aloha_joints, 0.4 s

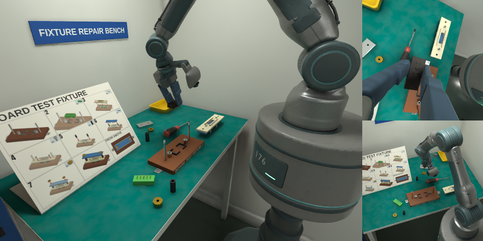R joints 41 34 109 -23 50 -63, 341 -363 184, -33 -10 -94, -61 78 13, 30. Torso joints 258. Base. Camera 589 408 483, -29 -85 -43, -95 32 0
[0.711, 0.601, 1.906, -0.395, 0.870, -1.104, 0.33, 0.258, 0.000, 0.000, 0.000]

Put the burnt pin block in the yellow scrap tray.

[0.881, 0.724, 1.702, -0.447, 0.875, -1.252, 0.29, 0.258, 0.000, 0.000, 0.000]
